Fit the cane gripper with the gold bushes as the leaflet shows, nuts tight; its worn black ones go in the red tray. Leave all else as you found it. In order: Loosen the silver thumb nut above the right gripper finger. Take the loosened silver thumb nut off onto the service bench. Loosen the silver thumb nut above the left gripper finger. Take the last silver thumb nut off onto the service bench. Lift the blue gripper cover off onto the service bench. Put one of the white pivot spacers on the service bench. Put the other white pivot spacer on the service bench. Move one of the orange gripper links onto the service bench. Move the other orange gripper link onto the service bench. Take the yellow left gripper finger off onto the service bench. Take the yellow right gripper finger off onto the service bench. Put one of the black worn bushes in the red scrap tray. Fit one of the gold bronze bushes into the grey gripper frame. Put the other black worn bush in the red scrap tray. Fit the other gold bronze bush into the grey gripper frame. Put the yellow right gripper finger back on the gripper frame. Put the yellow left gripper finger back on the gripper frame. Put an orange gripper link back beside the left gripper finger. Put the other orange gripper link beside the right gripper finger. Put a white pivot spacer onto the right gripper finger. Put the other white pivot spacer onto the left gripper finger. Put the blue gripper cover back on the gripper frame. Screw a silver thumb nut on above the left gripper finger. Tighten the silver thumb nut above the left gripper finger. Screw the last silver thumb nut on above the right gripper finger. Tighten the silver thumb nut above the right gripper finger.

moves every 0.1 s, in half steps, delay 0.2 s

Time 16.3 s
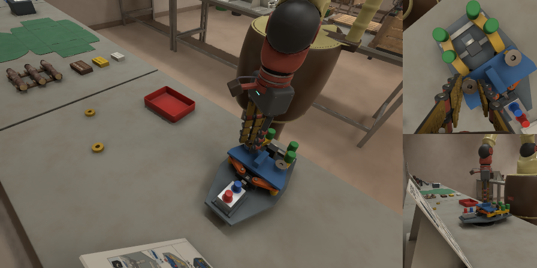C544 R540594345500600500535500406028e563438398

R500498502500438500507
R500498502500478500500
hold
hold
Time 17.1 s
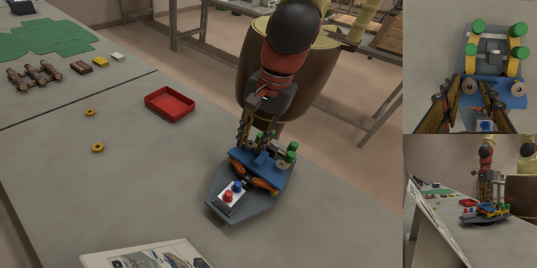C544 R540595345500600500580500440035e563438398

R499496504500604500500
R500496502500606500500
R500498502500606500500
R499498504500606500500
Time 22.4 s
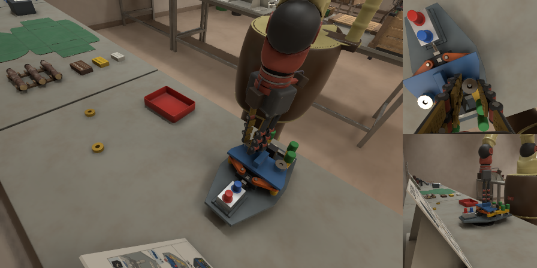C544 R540594345500600500444500583028e563438398

R502498502500392500500
R502498502500394500500
R502498502500394500500
R502498502500394500500
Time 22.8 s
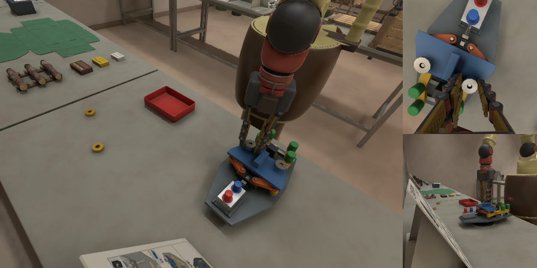C544 R540594345500600500401500517028e563438398

R502498502500394500500
R502498502500392500500
R502498502500392500500
R504498503500394500500
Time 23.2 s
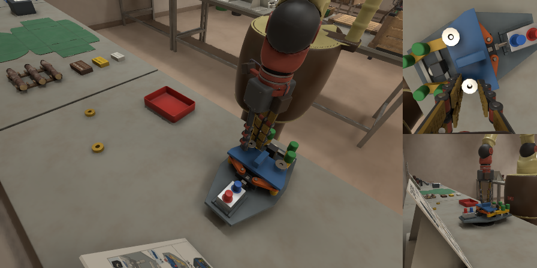C544 R540594345500600500419500441028e563438398

R504498503500394500500
R504498503500394500500
R504498503500394500500
R502500502500394500500
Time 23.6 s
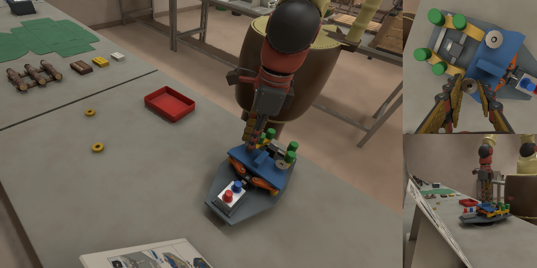C544 R540594345500600500486500401028e563438398

R501500504500392500500
R501500504500400500514
R501500504500438500507
R501500504500478500500
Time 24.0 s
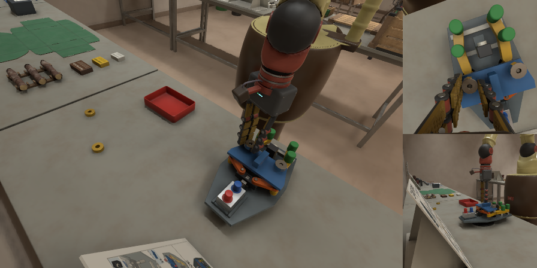C544 R540594345499600500561500421028e563438398

hold
R502498502
hold
R500496502500508500500
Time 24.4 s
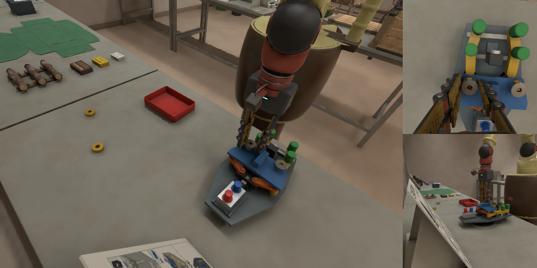C544 R540595345500600500581500441035e563439398

R497496504500544500500
R497496504500584500500
R497496504498604500500
R499496504498606500500
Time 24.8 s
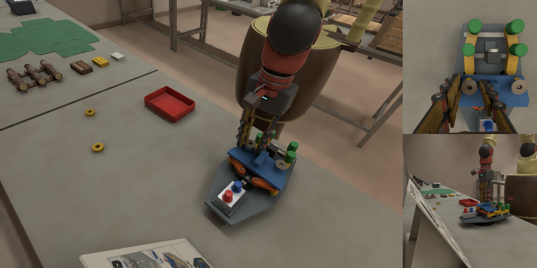C544 R540595345500600500572501430035e563439398

R499496504500606500500
R500496502500606500500
R500498502500606500500
R500498502500608500500
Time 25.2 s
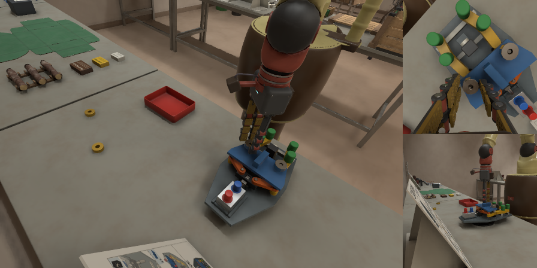C544 R540595345500600500502500400035e563438399

R500496502500608500500
R500496502498606500500
R500496502498606500500
R499496504500606498500
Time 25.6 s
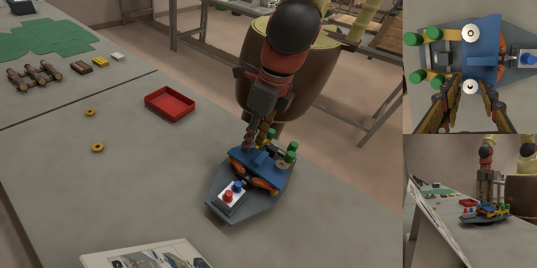C544 R540595345500600500429500430035e563439398

R500496502500606498500
R500498502500606500500
R500498502500606500500
R499496504500606500500
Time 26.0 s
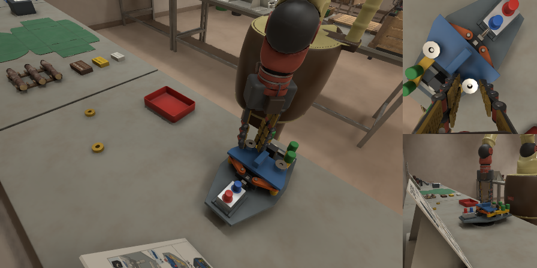C544 R540595345500600500400500502035e563439399

R499496504500606500500
R500496502500606500500
R500496502498608500500
R500496502498608500500
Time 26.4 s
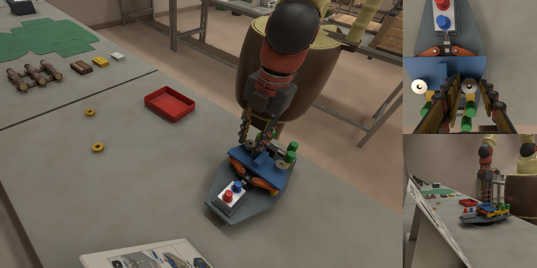C544 R540595345500600500432500573035e563439399

R501498504500606500500
R501498504500606500500
R500496502500606500500
R500496502500606500500
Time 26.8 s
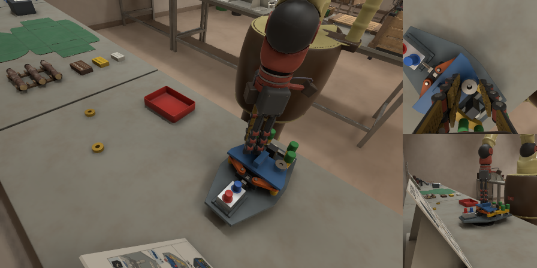C544 R540595345500600500505500600035e563439399

R500496502500606500500
R502496502498606500500
R502496500498606500500
R502498502500600500500
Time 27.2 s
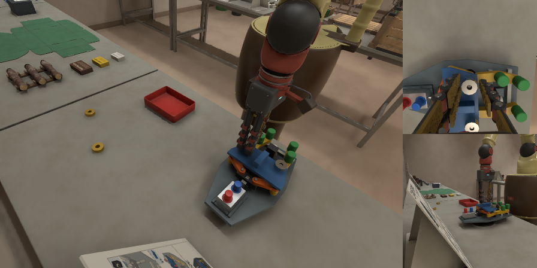C544 R540595345500600500575500566035e563439398

R500498502500562500500
R500496502500522500500
R500496502
R500496502500500500482
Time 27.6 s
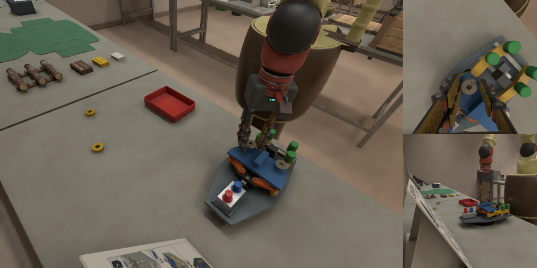C544 R540595345500600500600500505035e563439398

hold
hold
hold
hold
hold
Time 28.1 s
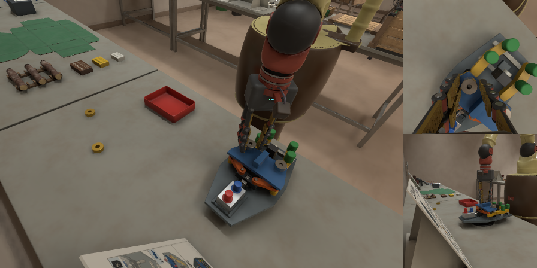C544 R540595345500600500600500503034e563439398

hold
hold
hold
hold
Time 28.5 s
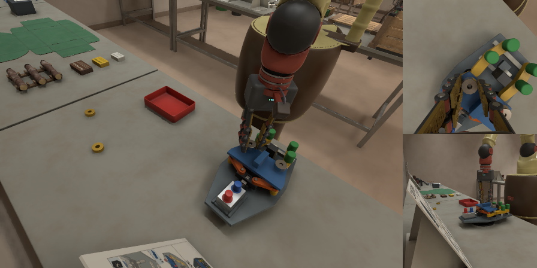C544 R540595345500600500600500503029e563439398

R502496502500454500500
R502496502500410500500
R502496502498394500500
R502496502500392500500
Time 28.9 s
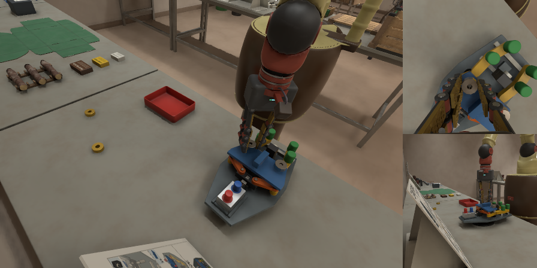C544 R540595345500600500599500516028e563439398

R502496502500392500500
R502496502500392500500
R502496502500392500500
R502496502500392500500
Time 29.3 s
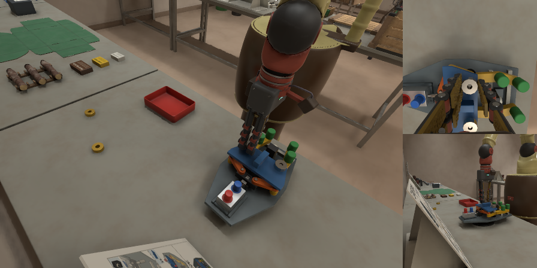C544 R540595345500600500558500582028e564439398

R502496502500392500500
R502496502500392498500
R502496502500392498500
R502496502500392500500
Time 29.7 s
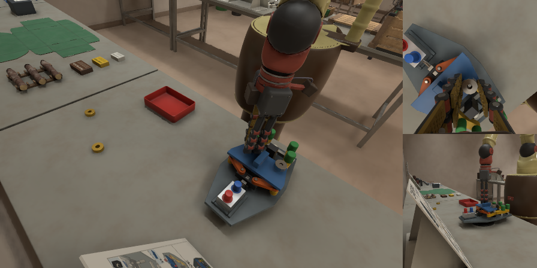C544 R540595345499600500481500598028e564438399

R502496502500392500500
R502496502500392500500
R502496502500392500500
R502496502500392500500
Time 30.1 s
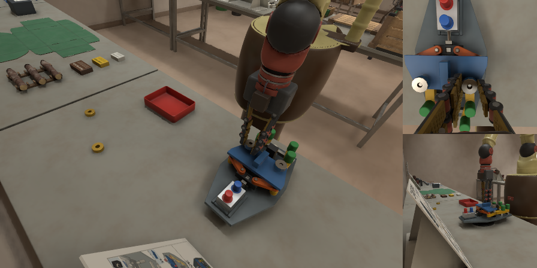C544 R540594345500600500416500555028e563438399

R502496502500392500500
R502496502500392500500
R502496502500392500500
R502496502500392500500
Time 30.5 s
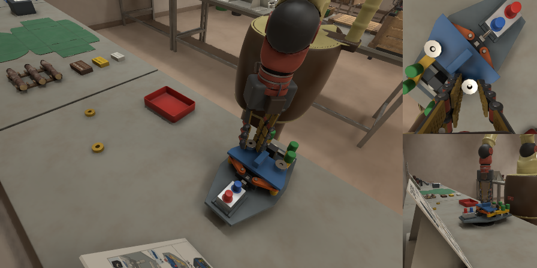C544 R540594345500600500402500478028e563438399

R504496503500392500500
R504496503500392500500
R502496502500392500500
R502496502500392500500
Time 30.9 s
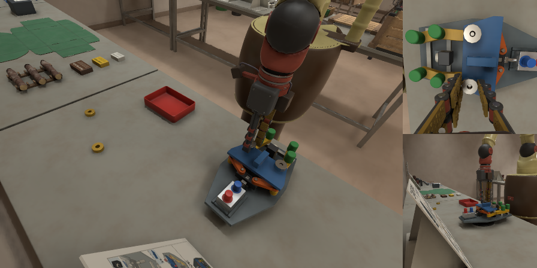C544 R540594345500600500448500415028e563438399

R502496502500392500500
R502496502500392500500
R502496502500392500500
R501496504500400500515
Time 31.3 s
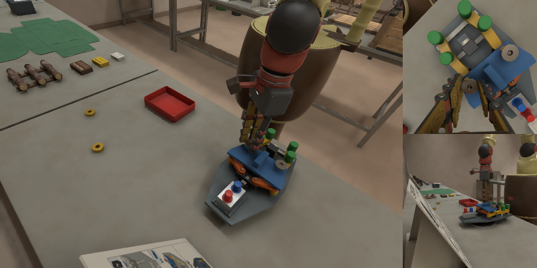C544 R540594345500600500525500403028e563439399

R501496504500436500507
hold
hold
hold
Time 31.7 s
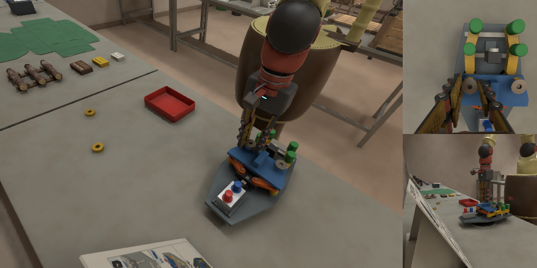C544 R540594345500600500578500437028e563438399

hold
R500498502498506500500
R500498502498544500500
R499496504500584500500
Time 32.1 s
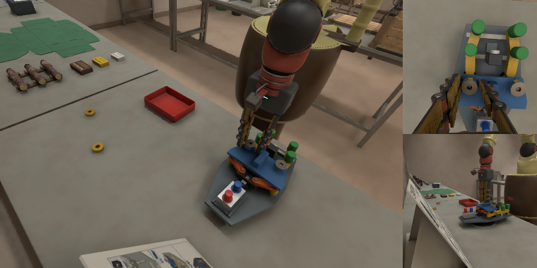C544 R540594345500600500580500441035e564438399

R497496504500602500500
R498496502500606500500
R500496502500608500500
R499496504500606500500
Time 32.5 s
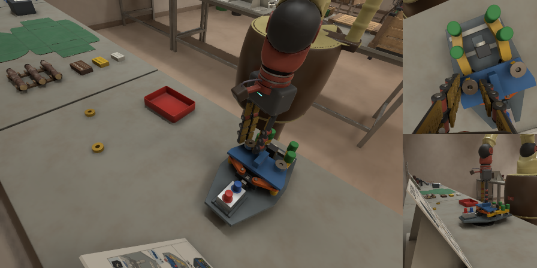C544 R540594345500600500541500409035e563438399

R499498504500606500500
R500498502500606500500
R500496502500606500500
R500496502500606500500
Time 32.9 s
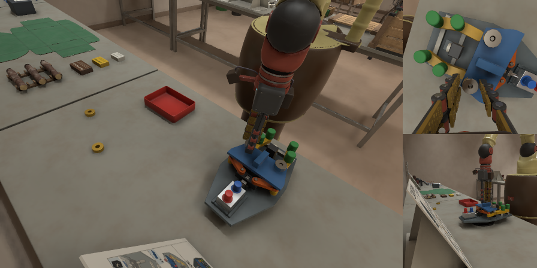C544 R540594345500600500462500407035e563438399

R499496504498608500500
R499498504498608500500
R500496502500606500500
R500496502500606500500
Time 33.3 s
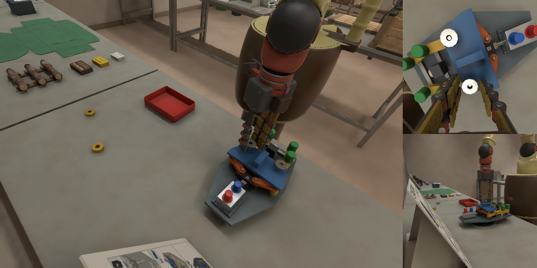C544 R540594345500600500407500463035e563438399

R500496502500606500500
R501498504500606498500
R502498502500606500500
R500496502500606500500
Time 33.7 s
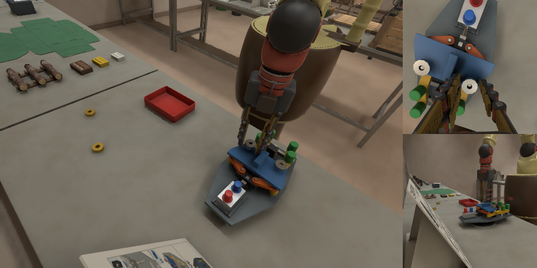C544 R540594345499600500409499541035e563438399

R500496502498606500500
R499496504498606500500
R499496504500606500500
R500496502500606500500
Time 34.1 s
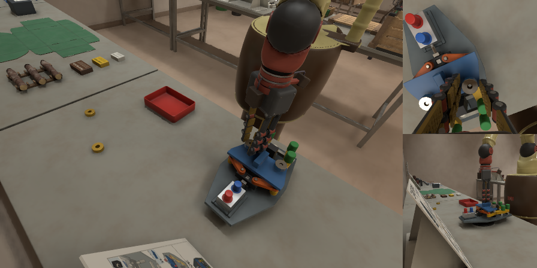C544 R540594345500600500466500594035e563438399

R500498502500606500500
R500498502498608500500
R502496502498608500500
R502496502500606500500
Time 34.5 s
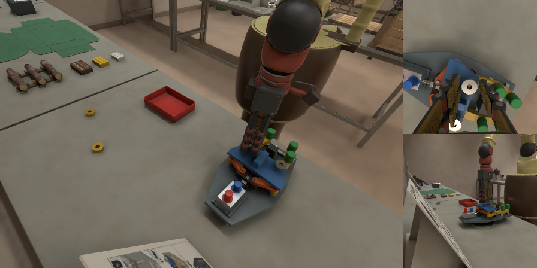C544 R540594345500600500543500590035e563439399

R502496502500606500500
R500498502500598500500
R500498502500562500500
hold
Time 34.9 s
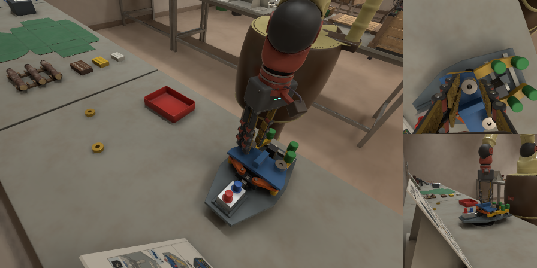C544 R540594345500600500595500531035e564438399

hold
R501496504498500500482
hold
R500496502
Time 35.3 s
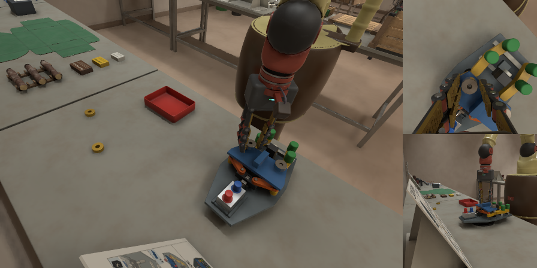C544 R540594345500600500600500504035e564439399

hold
hold
hold
hold
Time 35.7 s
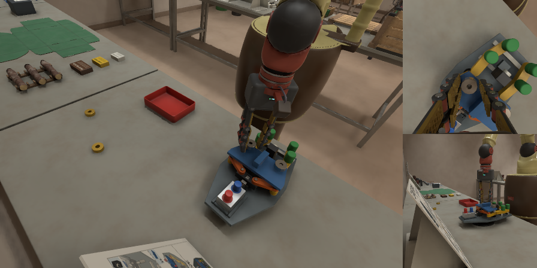C544 R540594345500600500600500504034e564438399

hold
hold
hold
R501496504500456500500
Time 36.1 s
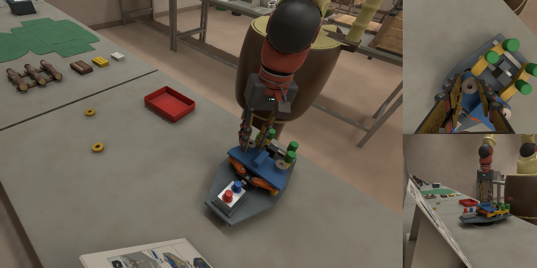C544 R540594345500600500600500504028e564438399

R501496504500410500500
R502496502500394500500
R502496502500392500500
R502494502500392500500
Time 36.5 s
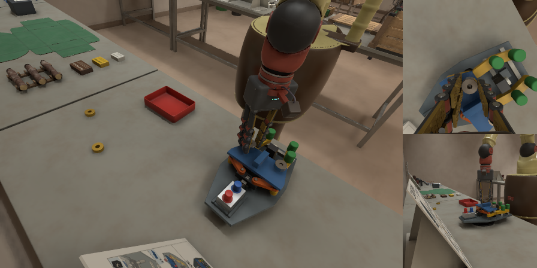C544 R540594345500600500593500535028e564438399

R500494502500392500500
R500494502500394500500
R500494502500394500500
R502494502500392500500
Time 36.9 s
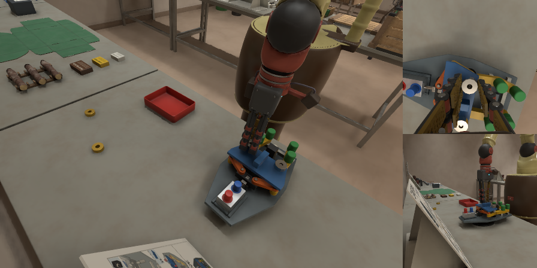C544 R540594345500600500539500592028e564438399

R502494502500392500500
R502494502500394500500
R502492502500394500500
R502492502500392500500
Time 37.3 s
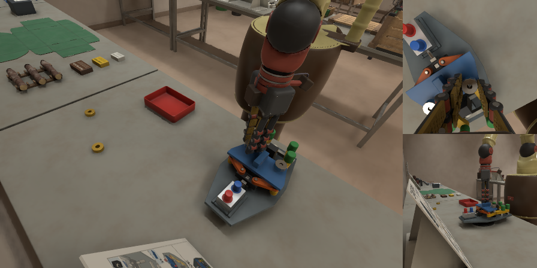C544 R540594345500600500461500592028e564438399

R502492500500392500500
R502492500500394500500
R502492500500394500500
R502492500500392500500
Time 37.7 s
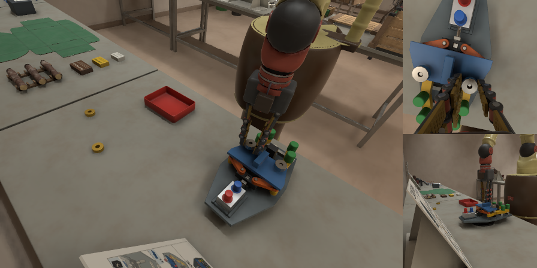C544 R540594345500600500407500536028e564438399

R502490502500392500500
R502490502500394500500
R502490502500394500500
R502492502500392500500
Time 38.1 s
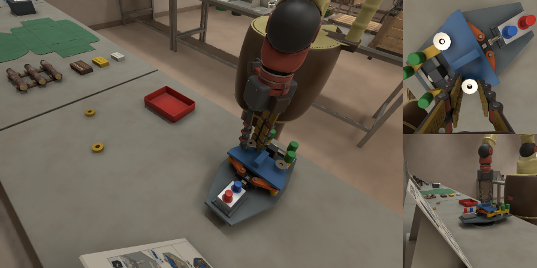C544 R540594345500600500410500457028e564438399

R502496502500400500500
R502496502500438498500
R502496502498478498500
R502496502498496500500
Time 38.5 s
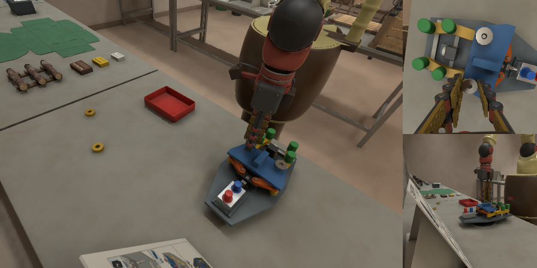C544 R540593345499600500466500406028e564438399

hold
Re489498478
hold
hold
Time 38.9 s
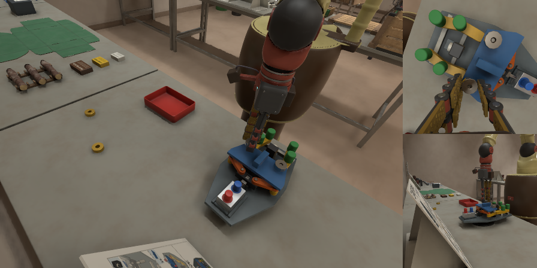C544 R540593345499600500476500403028e564438400

R502492502
R501486504500504500500
R498476512500510498500
R492470523500518498500
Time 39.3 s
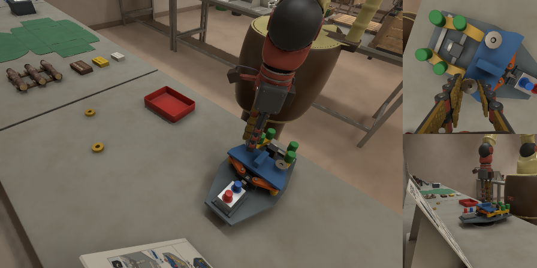C544 R540593345499600500476500403028e564437399

R486478534500528500500
R483492542500534500500
R483502542500534500500
R481508540500534500500
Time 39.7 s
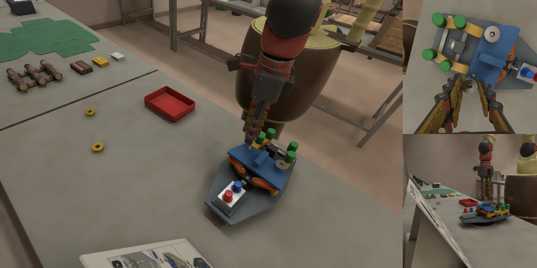C544 R539589349500600500464500407028e564433403

R481516540500536500500
R483524544502536500500
R483536544502534500500
R483548542500534502500
